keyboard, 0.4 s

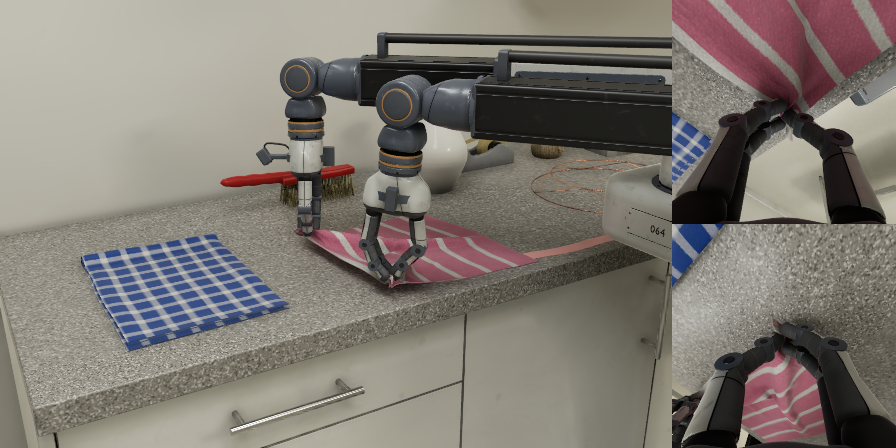R -58 439 1193, -1 100 -9, 6 9 99, 0, tips 0 -8 146, 12 4 148, -12 4 147. L 67 439 1004, -9 100 1, 95 9 -31, 0, tips 0 8 146, 12 -5 147, -12 -5 147. Camera 1390, -1 35 94, 100 3 0

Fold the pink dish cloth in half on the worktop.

R> a2 r1 L> a3 r2 e1
